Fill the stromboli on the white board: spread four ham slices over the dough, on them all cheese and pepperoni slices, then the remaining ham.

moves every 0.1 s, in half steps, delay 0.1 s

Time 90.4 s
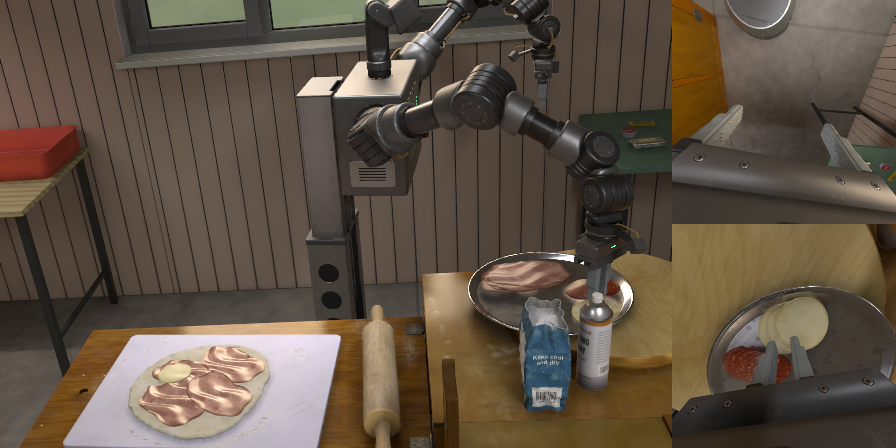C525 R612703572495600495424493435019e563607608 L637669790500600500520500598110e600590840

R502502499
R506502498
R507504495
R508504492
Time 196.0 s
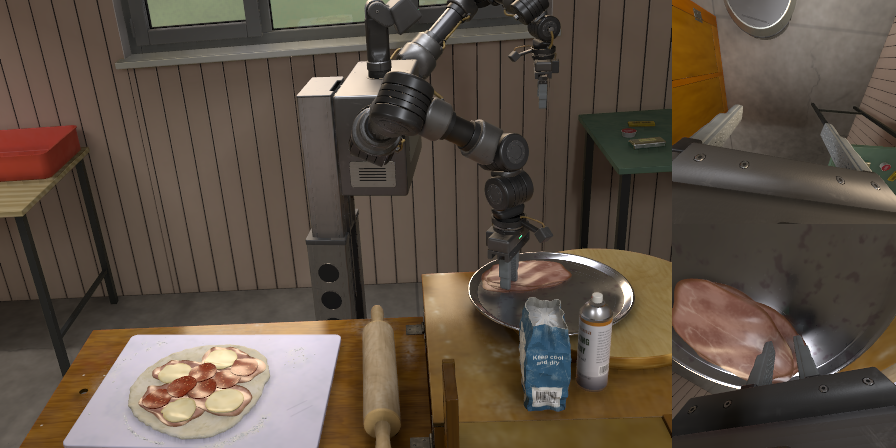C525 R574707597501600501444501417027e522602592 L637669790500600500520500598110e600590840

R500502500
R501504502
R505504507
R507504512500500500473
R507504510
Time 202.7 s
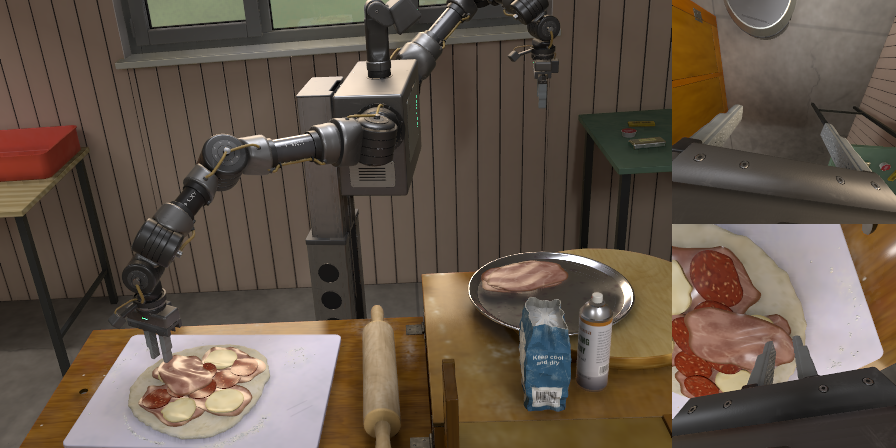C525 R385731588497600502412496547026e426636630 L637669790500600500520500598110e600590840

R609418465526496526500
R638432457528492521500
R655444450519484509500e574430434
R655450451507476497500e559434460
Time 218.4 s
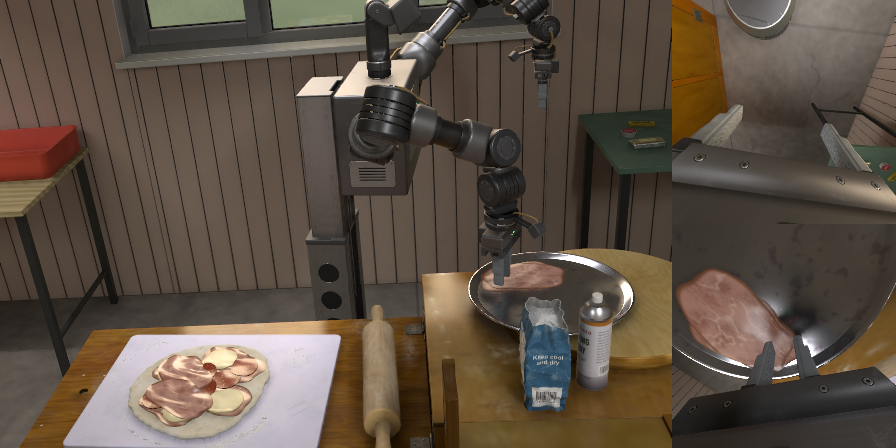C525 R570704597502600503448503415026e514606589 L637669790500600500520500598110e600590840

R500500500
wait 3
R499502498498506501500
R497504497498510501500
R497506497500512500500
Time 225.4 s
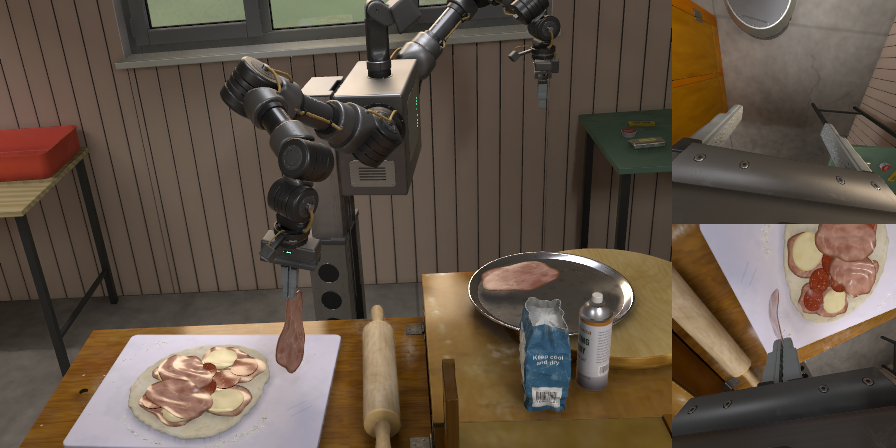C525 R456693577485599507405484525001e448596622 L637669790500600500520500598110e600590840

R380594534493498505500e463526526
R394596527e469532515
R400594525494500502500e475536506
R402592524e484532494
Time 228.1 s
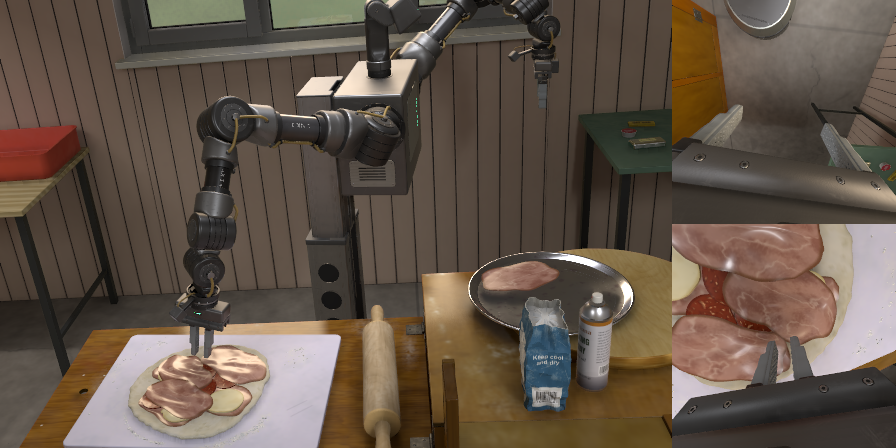C525 R405732590481598497405482526025e431616631 L637669790500600500520500598110e600590840

R565418474494498518500e584402453
R602418463498496512500e598404445
R628430452506492499500
R642440446516486487500
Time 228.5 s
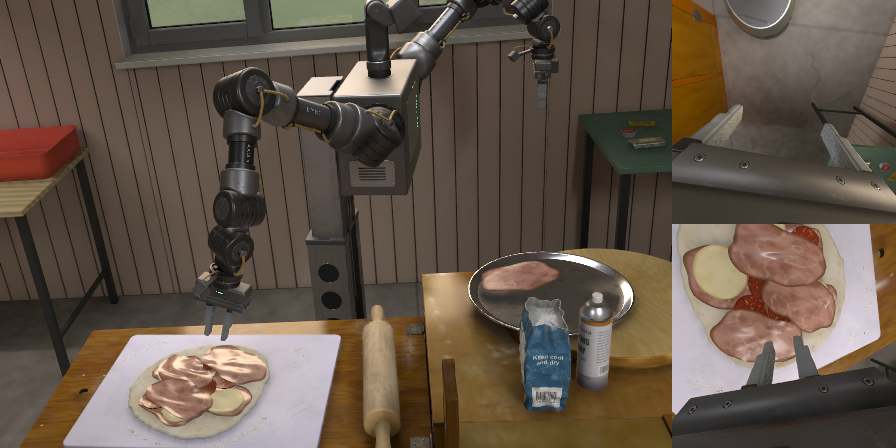C525 R420718585472596494407474525026e444600624 L637669790500600500520500598110e600590840

R644444445526476478500
R648448450529466477500
R652450455529458477500
R659452461525450476500
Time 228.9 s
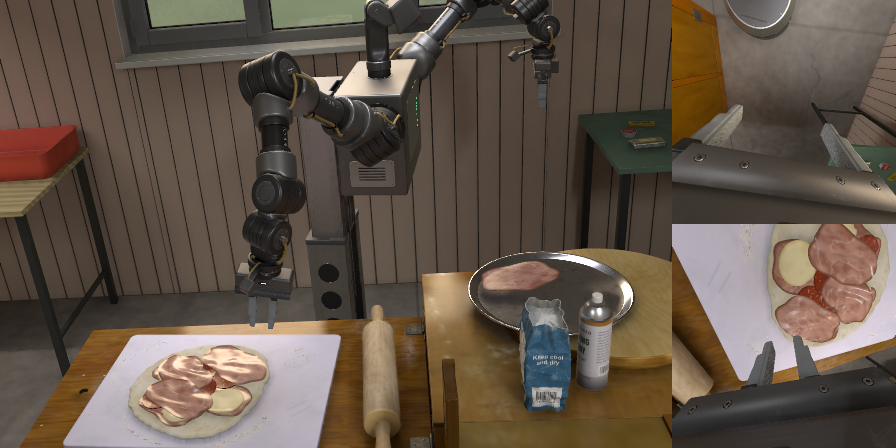C525 R447707575484598506402483505026e460592615 L637669790500600500520500598110e600590840

R661456471523446477500e558486473
R661460480515442479500
R661464490510440483500
R663470500503438486500
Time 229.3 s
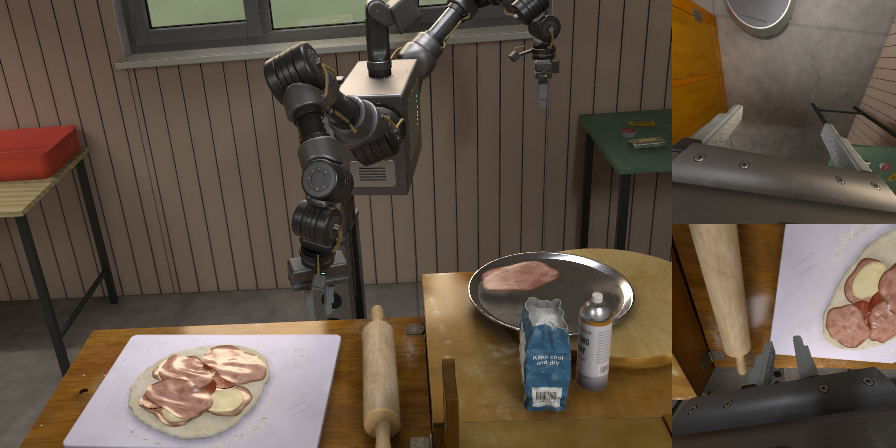C525 R478699570493599515405498468026e472588610 L637669790500600500520500598110e600590840

R667474510497438488500
R666480518487440486500
R666484527483442485500
R660490539483448485500e534496494
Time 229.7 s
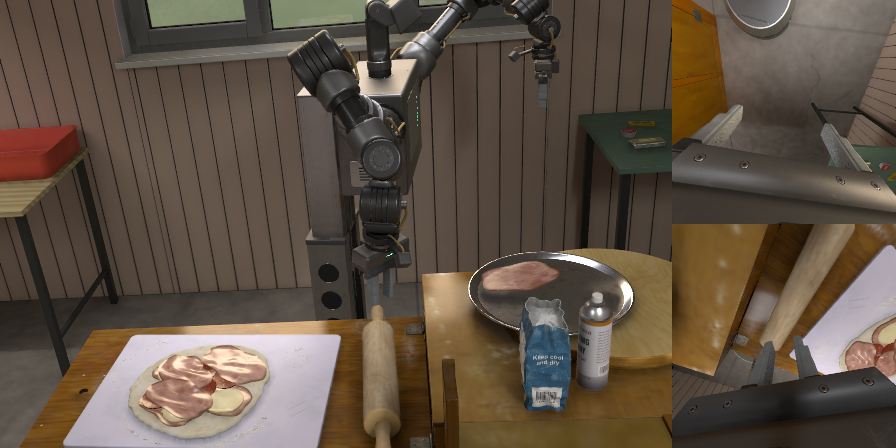C525 R509695573495599509426502433026e485583608 L637669790500600500520500598110e600590840

R658494546486456488500e540508481
R658500555492464492500e558514473
R653504559496474495500e584510473
R637512557500484496500e592512476
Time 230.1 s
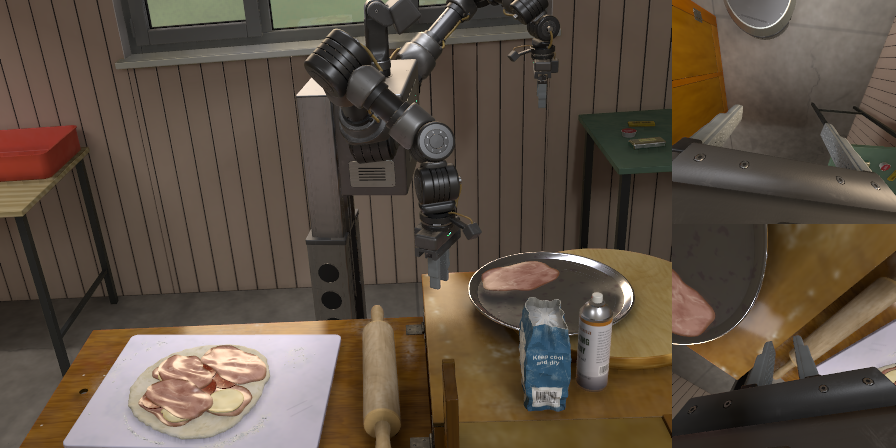C525 R539694582499600500448500415026e494584606 L637669790500600500520500598110e600590840

R620520553503492497500
R600534547505498496500
R584542540505500496500
R565542529507500495500
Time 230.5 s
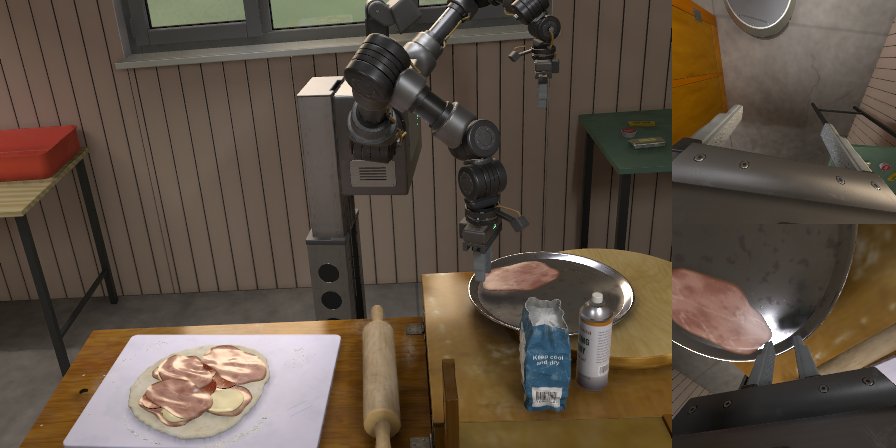C525 R561699592501600502453502412026e512586601 L637669790500600500520500598110e600590840

R545534518
R524520510
hold
hold
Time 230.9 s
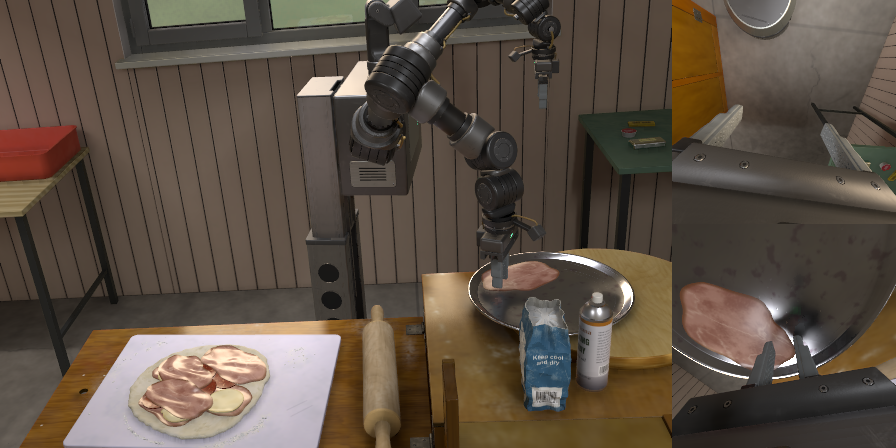C525 R569705596502600504453505412026e521592598 L637669790500600500520500598110e600590840

hold
hold
R501502497
R504504498500498500500
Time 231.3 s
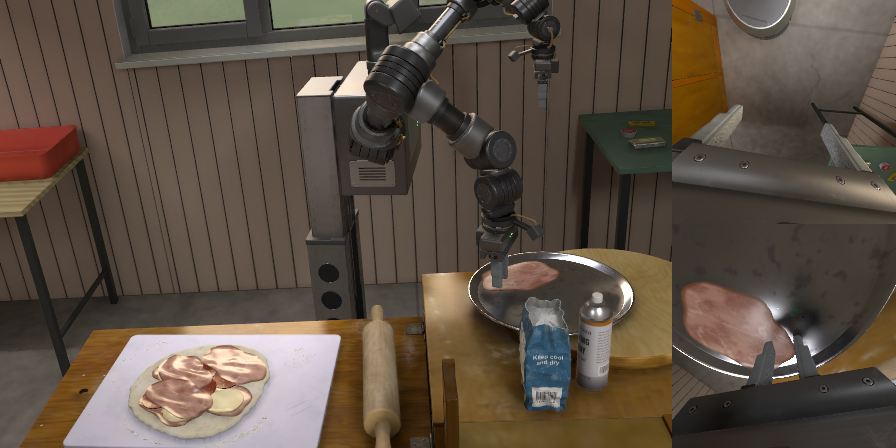C525 R569704596503600504453505412026e521592598 L637669790500600500520500598110e600590840

R507504497500496500500
R509506496502494499500
R508506494502494499500
R507508497500494500500
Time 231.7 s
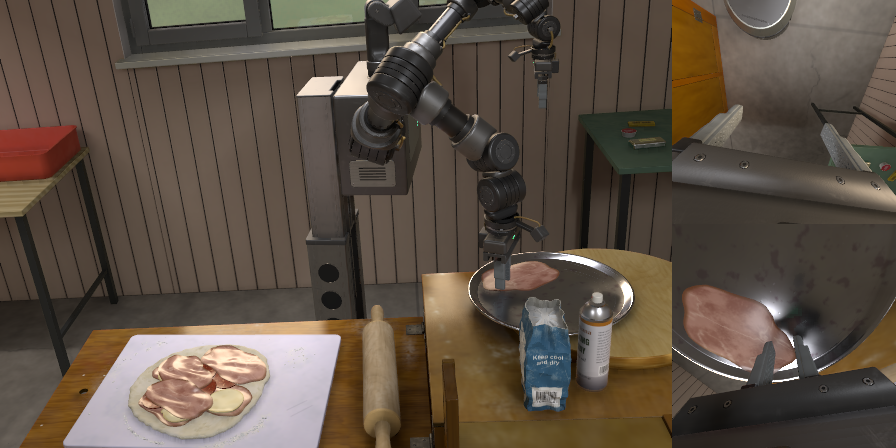C525 R570705595503600505455506411026e522592598 L637669790500600500520500598110e600590840

R507508497500494500500
R506508498
R504510498
R500510500
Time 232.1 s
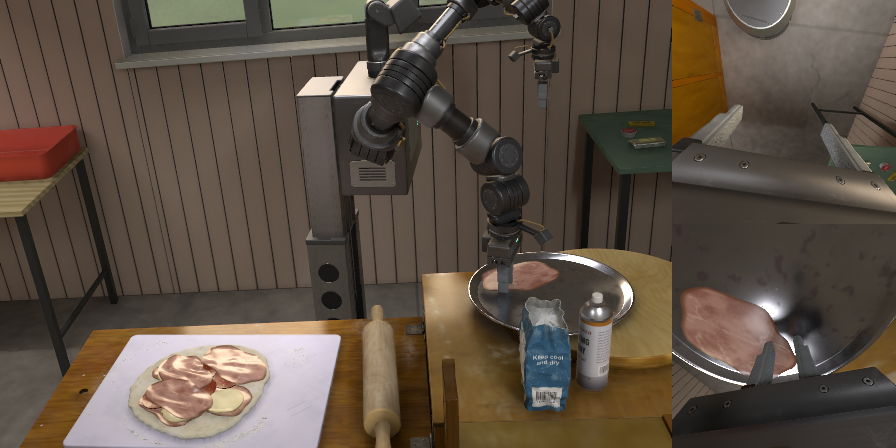C525 R572707594502600505458506409026e524594597 L637669790500600500520500598110e600590840

R500512500
R500512500
R500512500
R500500500
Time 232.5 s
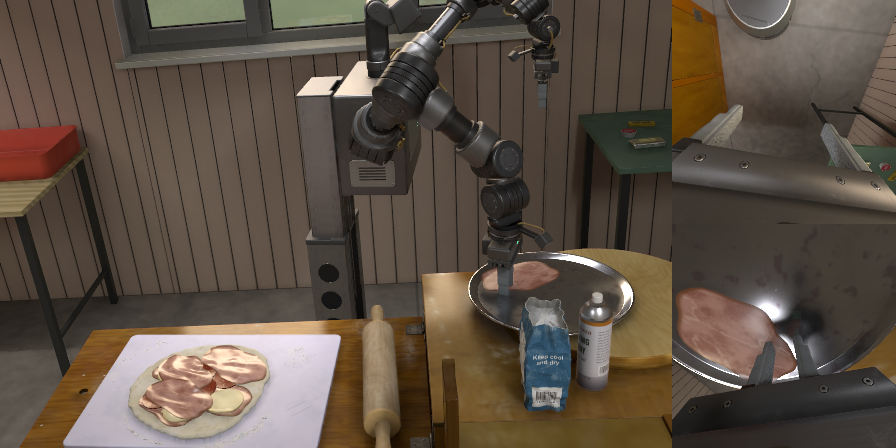C525 R572709594503600505458506409026e525595596 L637669790500600500520500598110e600590840

hold
hold
hold
hold
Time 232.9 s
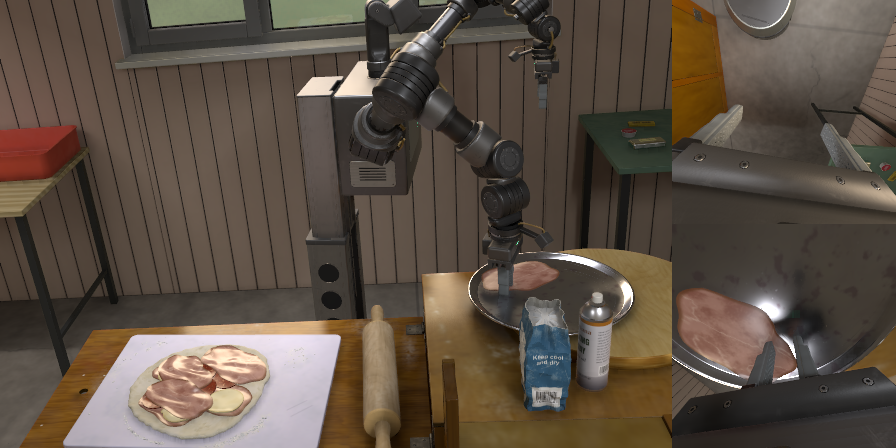C525 R572708594502600505458506409026e524595596 L637669790500600500520500598110e600590840

hold
R500504500
R500506500500500500473
R500508500
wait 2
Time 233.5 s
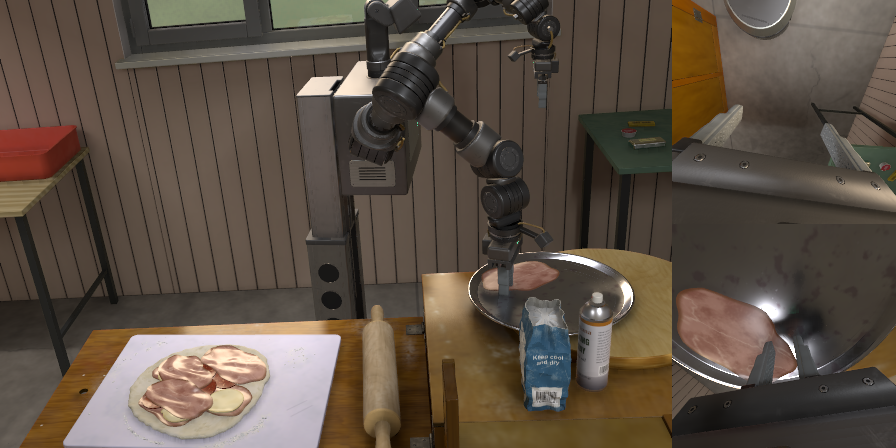C525 R572708594502600505458505409023e525595596 L637669790500600500520500598110e600590840

R498508496500500500500
hold
R498506496
R497498499
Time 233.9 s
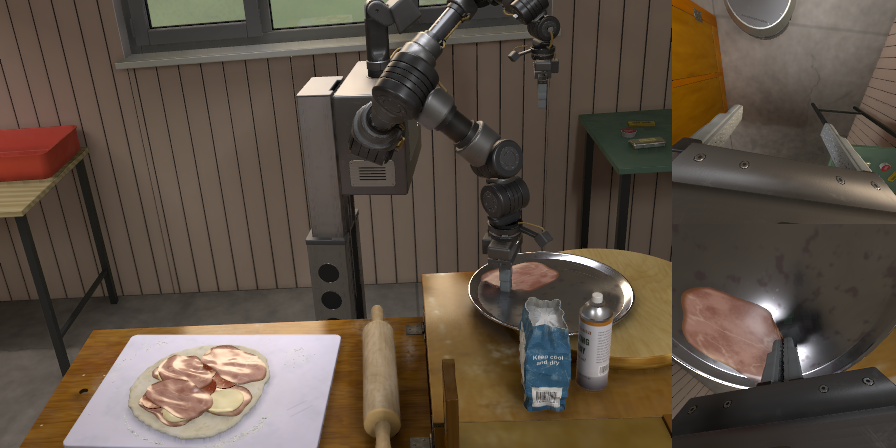C525 R572708594503600505458506409003e524595596 L637669790500600500520500598110e600590840

R497484499
R502460506
R507444510
R505456513
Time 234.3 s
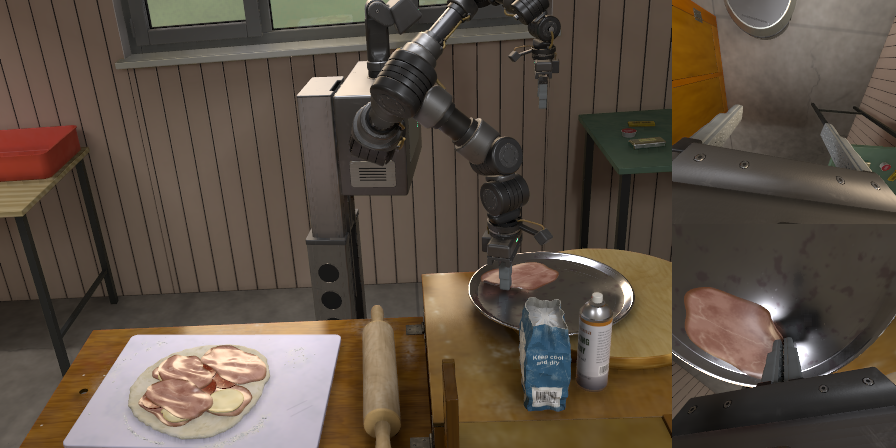C525 R572706594503600505458506409003e523593598 L637669790500600500520500598110e600590840

hold
R500496500
hold
hold
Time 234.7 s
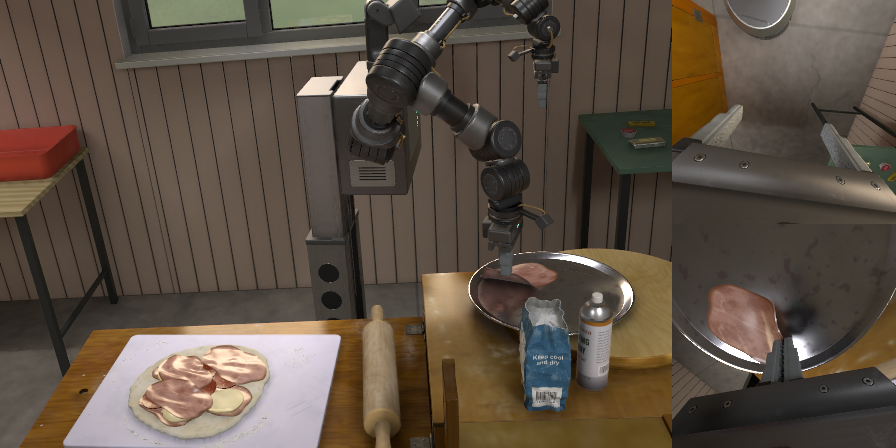C525 R572700596503600505458505409003e522590600 L637669790500600500520500598110e600590840

hold
hold
R499500503
R499500503
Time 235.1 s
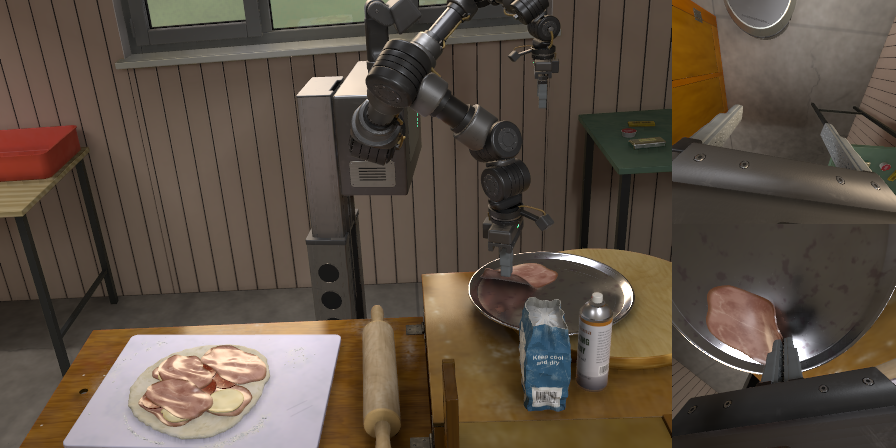C525 R572700596503600505458506409003e522589600 L637669790500600500520500598110e600590840

hold
hold
hold
hold
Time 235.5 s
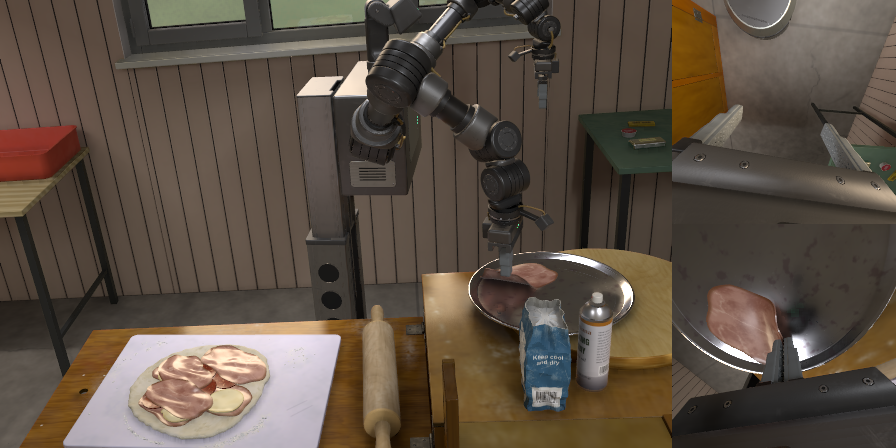C525 R572700596503600505458506409003e522589600 L637669790500600500520500598110e600590840

R497482499
R494460496496500502500
R491420493494500502500e459474517
R485388491493500503500e443470520
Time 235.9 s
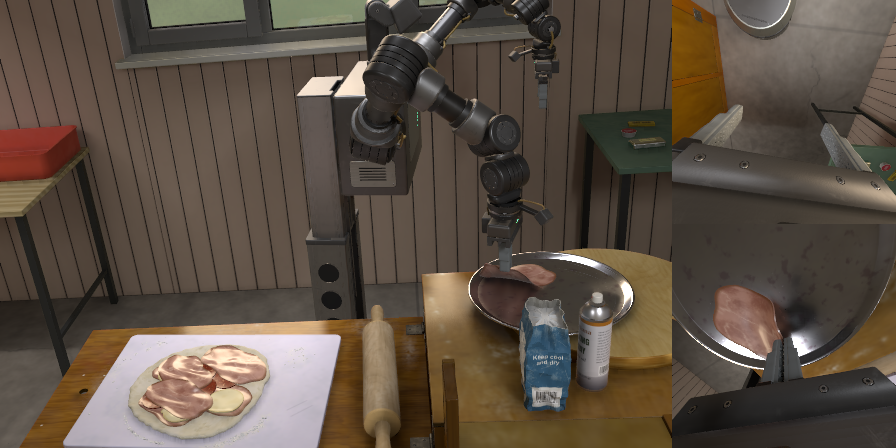C525 R572695595502600504458504409003e520588601 L637669790500600500520500598110e600590840

R471368484494500502500e425474519
R451370471495500504500e423478518
R418400450499508503500e408498509
R389440428499518503500e400508505
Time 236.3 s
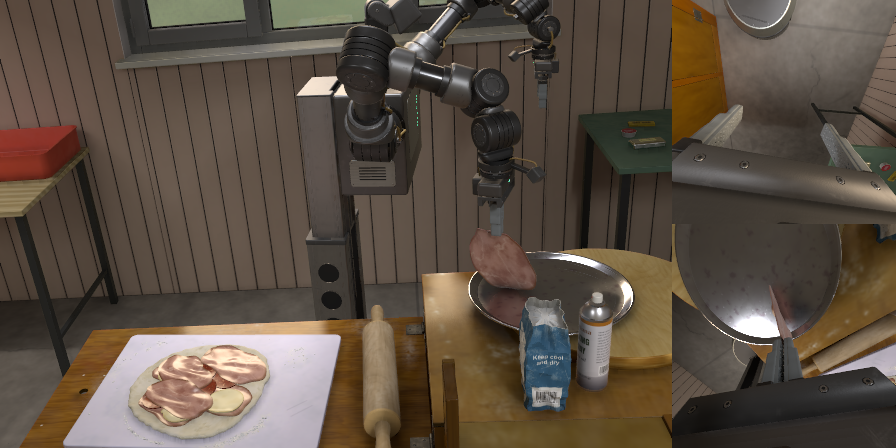C525 R565671592501600500458500409003e507583605 L637669790500600500520500598110e600590840

R364482414501536502500e397514509
R353510415499550503500e404518508
R354524423499562503500e408524509
R361528433499568503500e416528507
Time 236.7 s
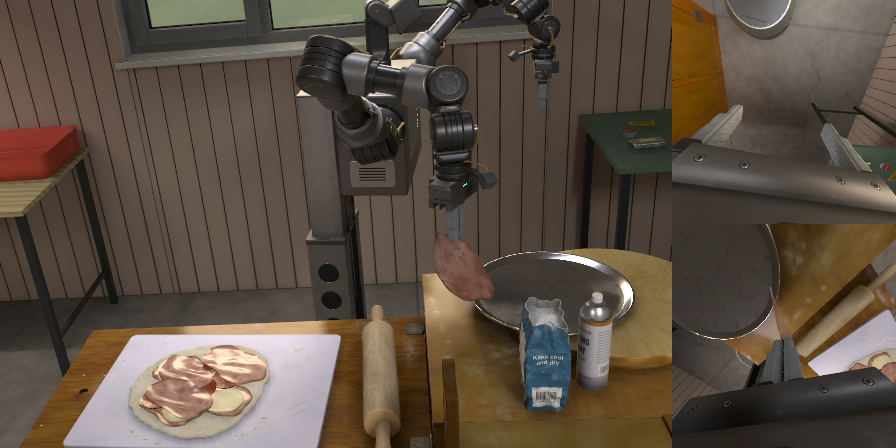C525 R540668576501600500437501423003e488585606 L637669790500600500520500598110e600590840

R370528444499570503500
R373530452499570503500
R373530456499570503500
R368532460501570502500
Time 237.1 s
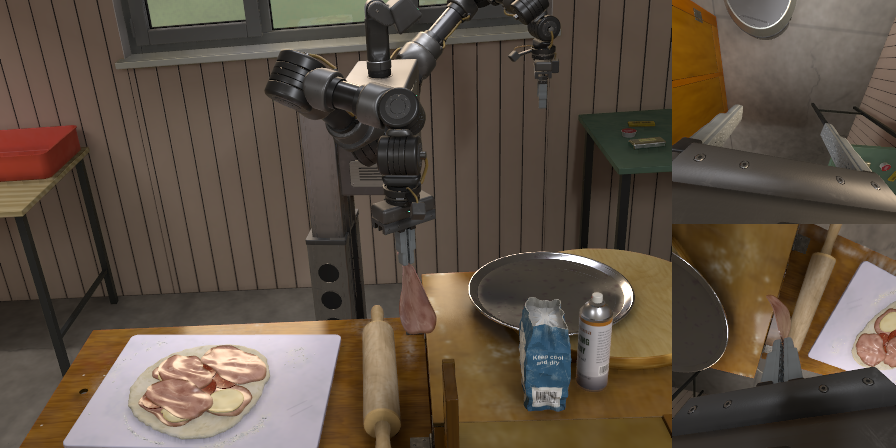C525 R516673566501600500409500458003e472591608 L637669790500600500520500598110e600590840

R363534465500570500500
R354538469498568501500
R343544473499562503500
R334548477499554503500
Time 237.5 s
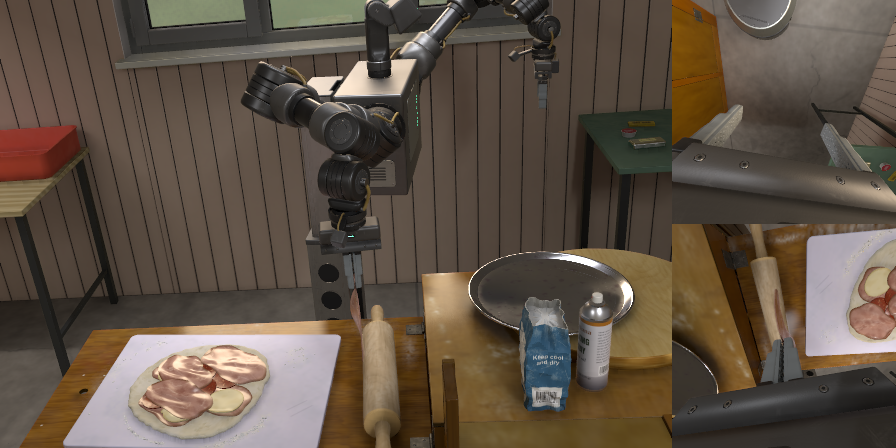C525 R489680559501600500400501502003e460596611 L637669790500600500520500598110e600590840

R331550485499538503500
R331552491499522503500
R332562499
R340572507
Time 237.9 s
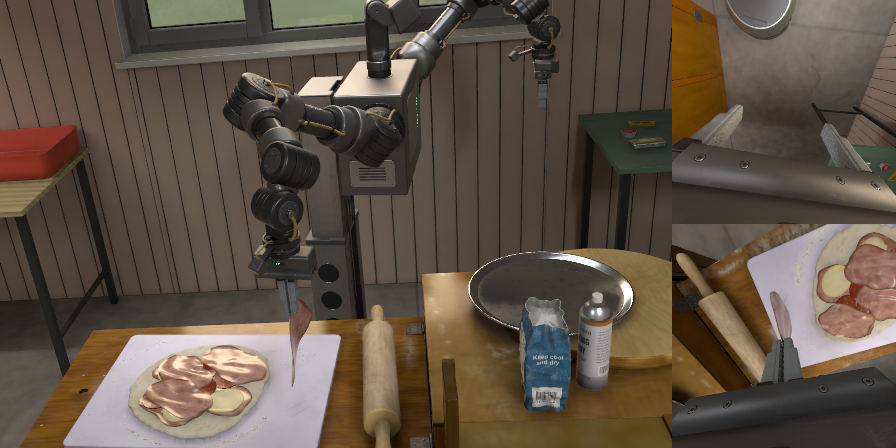C525 R458690556501600500403500525003e450603615 L637669790500600500520500598110e600590840

R357586517498500501500
R377594522
R392596526495500498500
R400592525491500495500e448574526
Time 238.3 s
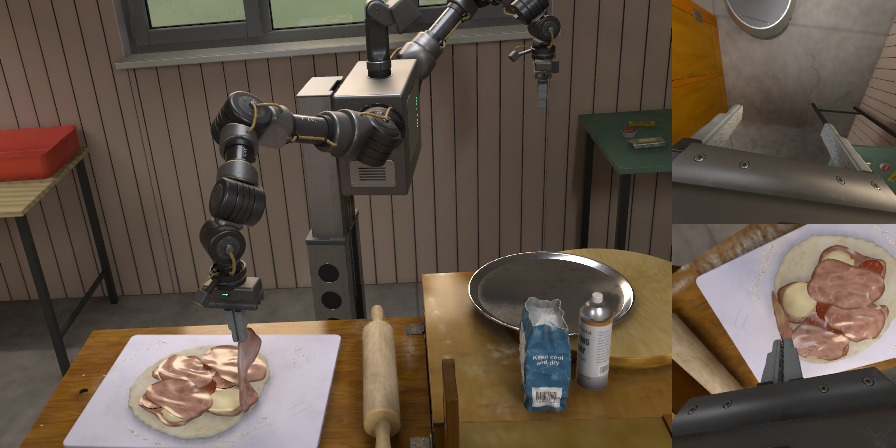C525 R432707559501600500403501525003e441613618 L637669790500600500520500598110e600590840

R401590527487500490500
R402588524486500488500
R402580526486500488500
R408570524490500491500
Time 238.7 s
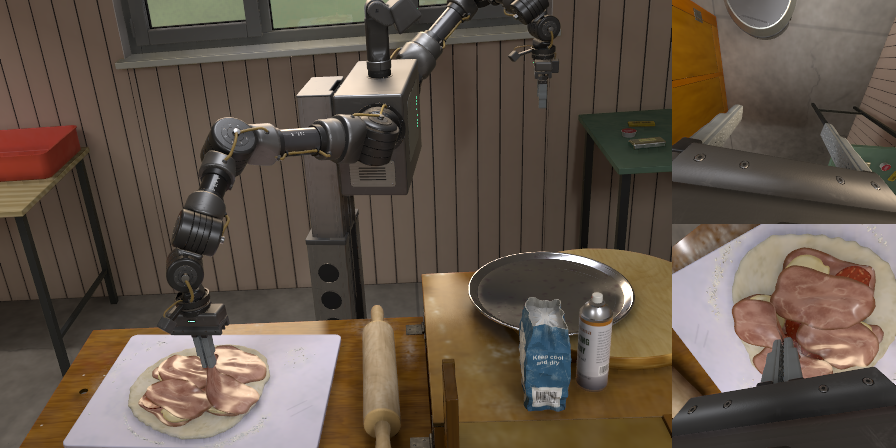C525 R413724564508599492404510525003e432627623 L637669790500600500520500598110e600590840

R425552519491500495500
R447534514495500498516
R473514507
hold
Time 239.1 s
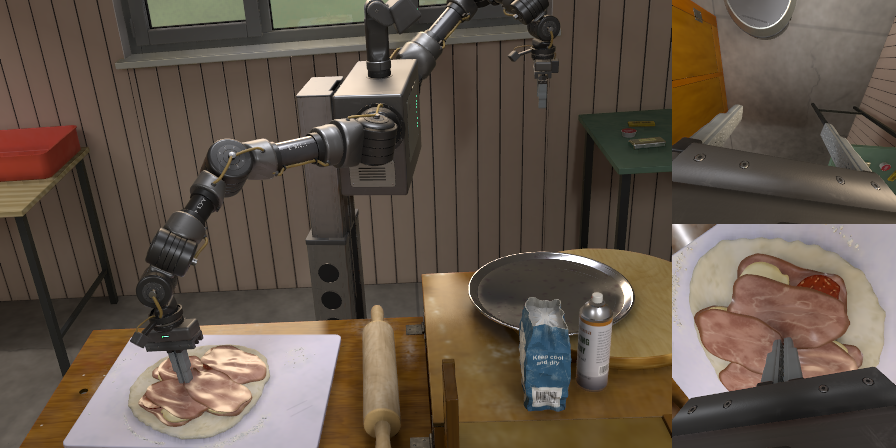C525 R400734568512598488404515524008e429639625 L637669790500600500520500598110e600590840

hold
hold
hold
hold
hold
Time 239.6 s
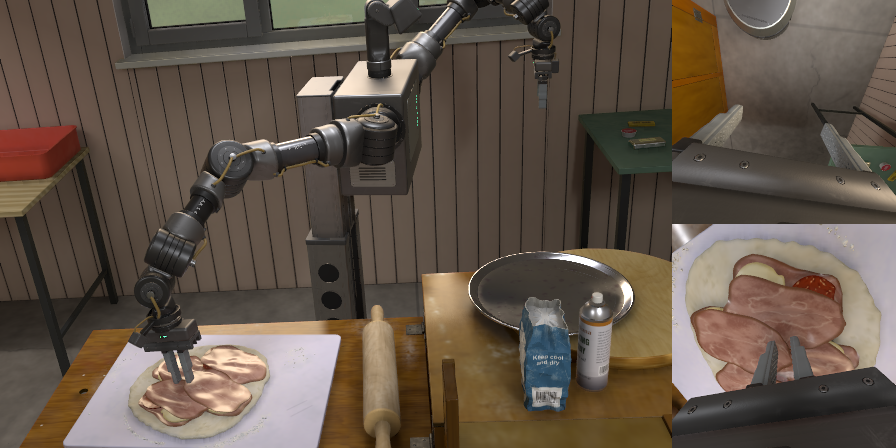C525 R400734568512598487404515524019e429640625 L637669790500600500520500598110e600590840

R500484500503500503509e504494494
R502464499507500506528
R514432496512496512500
R532410493515492515529
R563404484513480514500
